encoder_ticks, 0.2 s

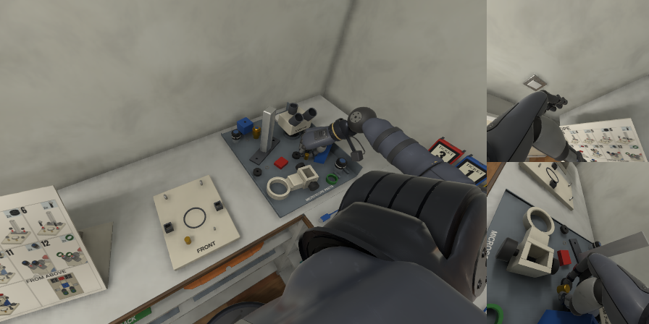R joints -34 53 36 92 93 -62 -81, 360 -560 52, 19 -17 -97, 68 74 0, 3, tips 15 34 124, 16 59 125, 6 44 65, -9 41 58, -21 40 52. L joints 103 47 -70 104 75 -96 54, 550 200 443, 0 0 -100, -100 0 0, 96, tips 15 12 123, 21 -106 124, 4 -106 125, -13 -107 122, -28 -104 102. Torso joints 737. Base. Head -40 50. Camera 109 -50 644, 49 -41 -77, -64 -76 0
1656,2656,2452,3090,3104,1346,1130,3,15,34,124,16,59,125,6,44,65,-9,41,58,-21,40,52,3219,2579,1252,3231,2898,958,2658,96,15,12,123,21,-106,124,4,-106,125,-13,-107,122,-28,-104,102,737,0,0,2048,1591,2621

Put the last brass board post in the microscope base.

1649,2660,2466,3099,3105,1337,1140,0,16,45,120,17,49,122,6,44,63,-10,42,57,-21,41,52,3219,2579,1252,3231,2898,958,2658,96,15,12,123,21,-106,124,4,-106,125,-13,-107,122,-28,-104,102,737,0,0,2048,1592,2620
